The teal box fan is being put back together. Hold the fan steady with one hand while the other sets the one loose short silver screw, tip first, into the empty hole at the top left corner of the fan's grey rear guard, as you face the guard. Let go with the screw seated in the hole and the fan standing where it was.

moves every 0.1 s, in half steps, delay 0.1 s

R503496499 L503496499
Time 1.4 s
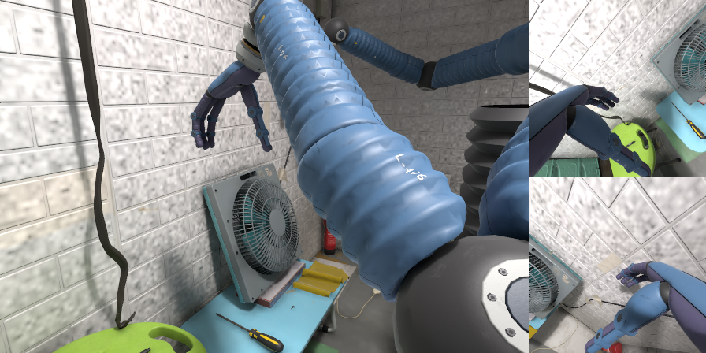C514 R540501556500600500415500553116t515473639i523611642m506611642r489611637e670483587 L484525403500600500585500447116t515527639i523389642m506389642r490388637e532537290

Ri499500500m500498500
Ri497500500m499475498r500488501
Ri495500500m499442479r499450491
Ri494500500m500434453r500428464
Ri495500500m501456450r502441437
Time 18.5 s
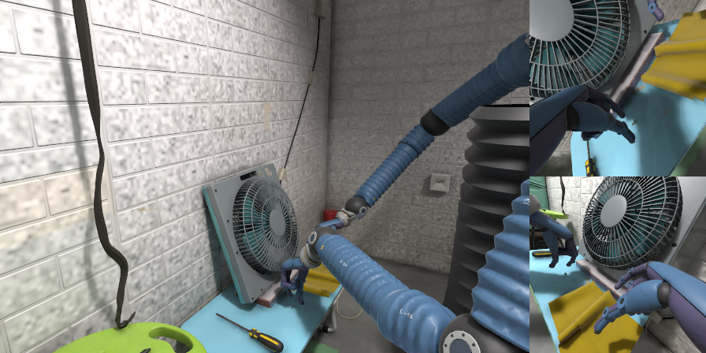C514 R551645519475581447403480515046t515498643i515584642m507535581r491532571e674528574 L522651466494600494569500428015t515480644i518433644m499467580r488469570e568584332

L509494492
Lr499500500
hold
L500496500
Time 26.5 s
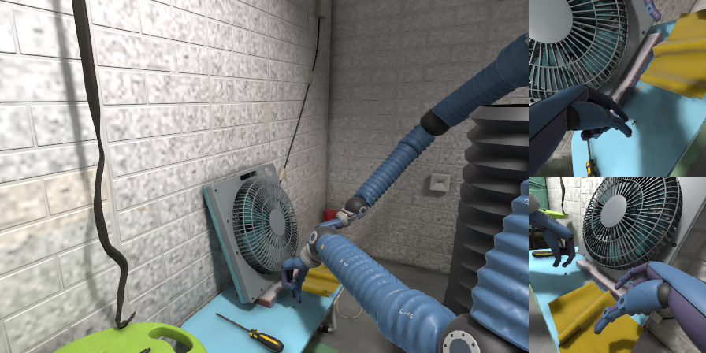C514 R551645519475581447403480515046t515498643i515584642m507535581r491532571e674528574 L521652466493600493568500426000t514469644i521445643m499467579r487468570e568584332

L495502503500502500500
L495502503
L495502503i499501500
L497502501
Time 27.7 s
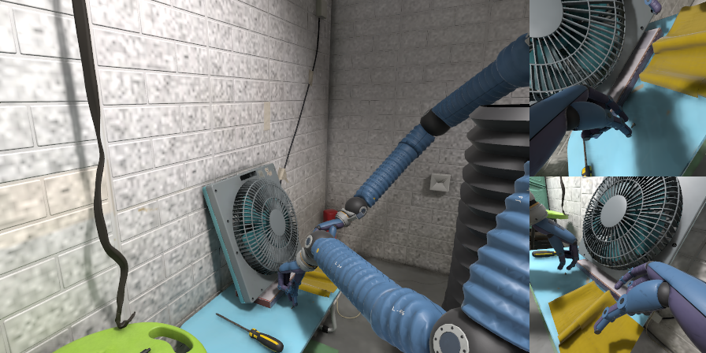C514 R551645519475581447403480515046t515498643i515584642m507535581r491532571e674528574 L519656468493600493566499425000t514469644i521444643m499467579r487468571e566584335

L497504501
L498502499
L500502500
L500502500
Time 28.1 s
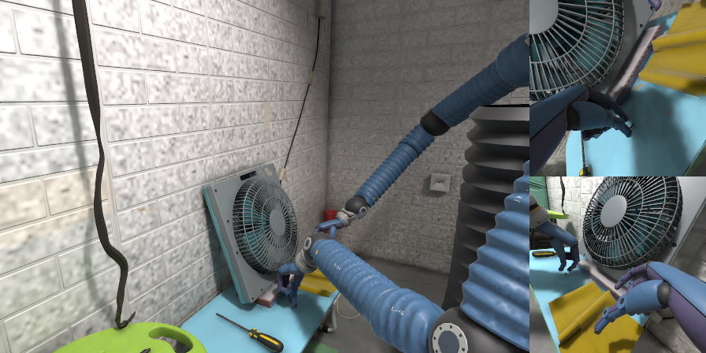C514 R551645519475581447403480515046t515498643i515584642m507535581r491532571e674528574 L518657468493600493566499425000t514469644i521444643m499467579r487468571e566584336

hold
L499500497
hold
hold
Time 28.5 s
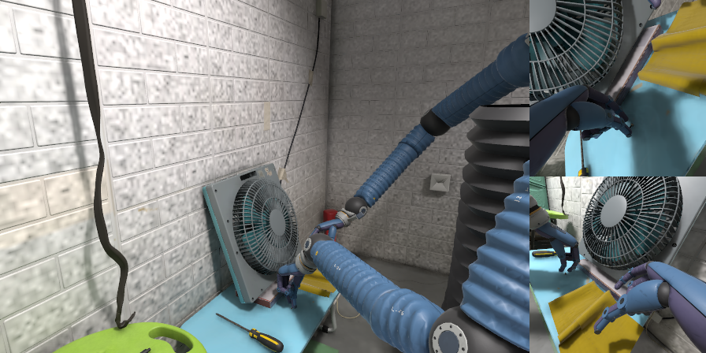C514 R551645519475581447403480515046t515498643i515584642m507535581r491532571e674528574 L518658468493600493566499425000t514469644i521444643m499467579r487468571e566584336

Lt499500500i499497500m500498502r501500500
Lt499496499i499501499
hold
Lt499496499i499501500
hold
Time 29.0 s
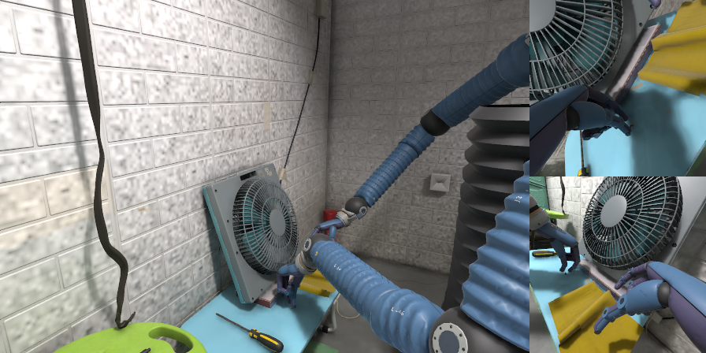C514 R551645519475581447403480515046t515498643i515584642m507535581r491532571e674528574 L518658468493600493566499425000t514465643i521443643m499466579r488468571e566584336

hold
Lt499499500
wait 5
Lt499500500i500498499m500499501r500500499
Lt499501500m500499502r499500500
Lt499499500i499501500
Lt500499499i499500500
hold
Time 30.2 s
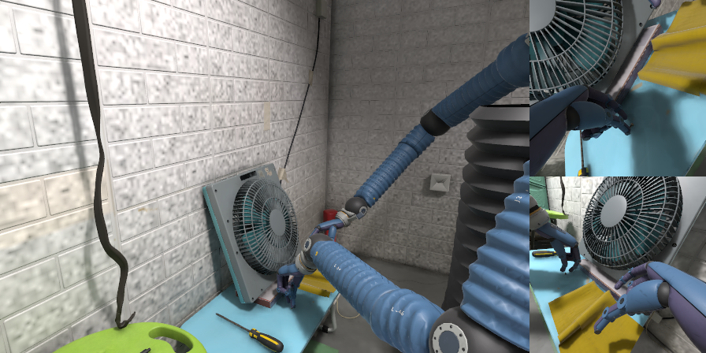C514 R551645519475581447403480515046t515498643i515584642m507535581r491532571e674528574 L518658468493600493566499425000t514463643i522439643m499465580r487468571e566584336

Li499501500r501501500
Li499501500
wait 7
Lt499500500i499498499m500500501r500500499
Lm500499500r500500498
Lm500500499
Lr500500498
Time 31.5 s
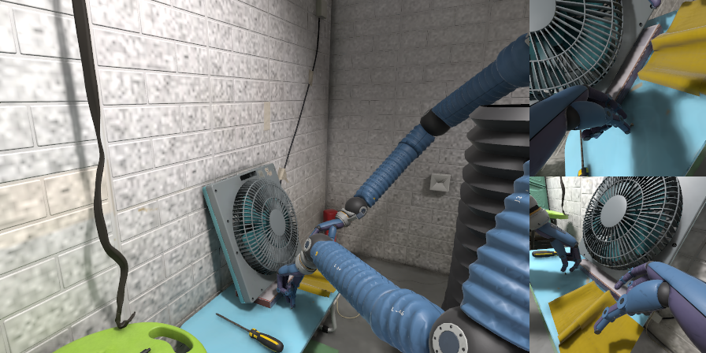C514 R551645519475581447403480515046t515498643i515584642m507535581r491532571e674528574 L518658468493600493566499425000t514463643i521437642m499465580r488468571e566584336

hold
Li499500500
hold
hold
Lr501500499
Li499501500
hold
Li499501500
Li499501500
hold
Li499501500
hold
hold
Li498501500
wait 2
Li499502499
hold
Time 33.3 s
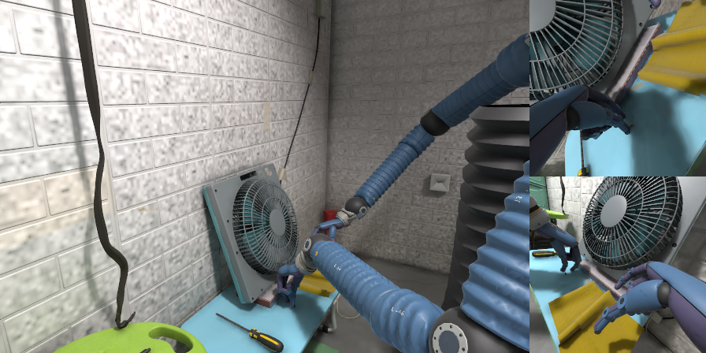C514 R551645519475581447403480515046t515498643i515584642m507535581r491532571e674528574 L518658468493600493566499425000t514463643i518435643m500466578r489468568e566584336

hold
hold
hold
hold
hold
hold
hold
Li498502500
hold
hold
hold
Li499502499
hold
hold
hold
hold
hold
hold
hold
hold
hold
hold
hold
hold
Li498502500
hold
hold
hold
hold
hold
hold
hold
hold
Lm500499501
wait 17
Lt499499500i499502500m500499504r500500502
Li499504500
Lm500499503
Lr501500501
Li499506499
hold
hold
hold
Lt499502500
hold
Lt499499499i499504498
Lt500496499i499505498m500499499r500499497
